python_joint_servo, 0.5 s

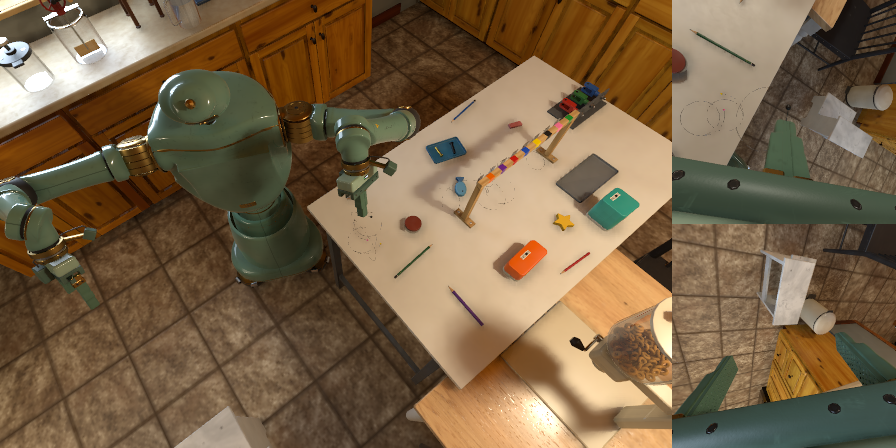R joints 135 70 -89 111 -126 114 -134, 511 -362 310, 48 -1 -87, 61 73 33, 110. L joints 111 72 -56 120 146 -137 -37, 454 347 307, 44 0 -90, 62 -72 30, 0. Torso joints 235. Base. Camera 923 227 1153, -47 5 -88, 22 97 -6
right.servo_j([2.352, 1.227, -1.559, 1.936, -2.198, 1.996, -2.333])
right.gripper.move(0.110)
left.servo_j([1.938, 1.251, -0.986, 2.100, 2.541, -2.385, -0.644])
left.gripper.move(0.000)
torso.move(0.235)
base.move(0.000, 0.000, 0.000)

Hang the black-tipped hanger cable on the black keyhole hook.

right.servo_j([2.354, 1.225, -1.559, 1.938, -2.199, 1.999, -2.331])
left.servo_j([1.936, 1.255, -0.984, 2.101, 2.540, -2.383, -0.648])
base.move(-0.015, 0.038, 0.064)
